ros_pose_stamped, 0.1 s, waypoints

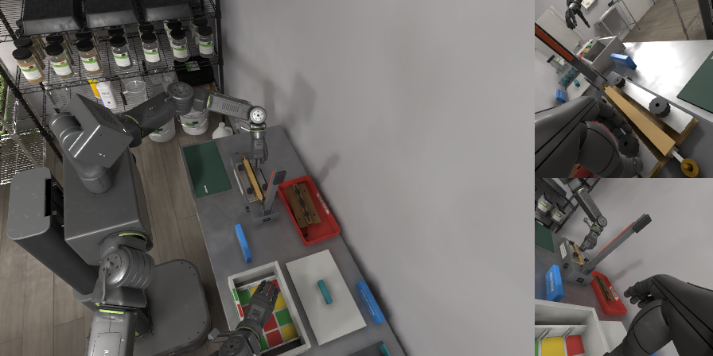R 365 -340 1042, 31 33 -89, 61 65 45, 81, tips 13 -11 103, 18 89 104, 3 89 105, -11 90 102, -24 88 86. L 551 211 934, 0 0 -100, 22 98 0, 31, tips 13 -17 105, 20 -61 106, 5 -61 105, -8 -34 55, -18 -33 50. Base. Camera 232 -575 1978, 26 54 -80, 93 -35 7
right_pose: {position: {x: 0.3651, y: -0.3397, z: 1.0416}, orientation: {x: 0.356, y: 0.906, z: 0.215, w: 0.084}}
right_gripper: {position: 0.0806}
right_thumb: {thumb_x: 0.0130, thumb_y: -0.0107, thumb_z: 0.1032}
right_index: {index_x: 0.0182, index_y: 0.0894, index_z: 0.1041}
right_middle: {middle_x: 0.0031, middle_y: 0.0892, middle_z: 0.1054}
right_ring: {ring_x: -0.0108, ring_y: 0.0903, ring_z: 0.1021}
right_little: {little_x: -0.0236, little_y: 0.0876, little_z: 0.0859}
left_pose: {position: {x: 0.5510, y: 0.2107, z: 0.9345}, orientation: {x: -0.110, y: -0.994, z: 0.001, w: 0.002}}
left_gripper: {position: 0.0310}
left_thumb: {thumb_x: 0.0128, thumb_y: -0.0175, thumb_z: 0.1045}
left_index: {index_x: 0.0198, index_y: -0.0609, index_z: 0.1057}
left_middle: {middle_x: 0.0050, middle_y: -0.0614, middle_z: 0.1050}
left_ring: {ring_x: -0.0082, ring_y: -0.0340, ring_z: 0.0551}
left_little: {little_x: -0.0176, little_y: -0.0327, little_z: 0.0498}
base: {forward: 0.0000, left: 0.0000, turn_left: 0.000}

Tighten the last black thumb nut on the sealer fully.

right_pose: {position: {x: 0.3649, y: -0.3402, z: 1.0415}, orientation: {x: 0.356, y: 0.906, z: 0.215, w: 0.084}}
right_thumb: {thumb_x: 0.0131, thumb_y: -0.0103, thumb_z: 0.1036}
right_index: {index_x: 0.0181, index_y: 0.0894, index_z: 0.1041}
right_middle: {middle_x: 0.0032, middle_y: 0.0894, middle_z: 0.1054}
right_ring: {ring_x: -0.0108, ring_y: 0.0904, ring_z: 0.1021}
right_little: {little_x: -0.0235, little_y: 0.0878, little_z: 0.0860}
left_pose: {position: {x: 0.5503, y: 0.2084, z: 0.9593}, orientation: {x: -0.108, y: -0.994, z: 0.000, w: 0.001}}
left_gripper: {position: 0.0322}
left_thumb: {thumb_x: 0.0135, thumb_y: -0.0181, thumb_z: 0.1043}
left_index: {index_x: 0.0198, index_y: -0.0608, index_z: 0.1057}
left_middle: {middle_x: 0.0050, middle_y: -0.0613, middle_z: 0.1051}
left_little: {little_x: -0.0172, little_y: -0.0326, little_z: 0.0494}
base: {forward: 0.0005, left: -0.0004, turn_left: 0.001}
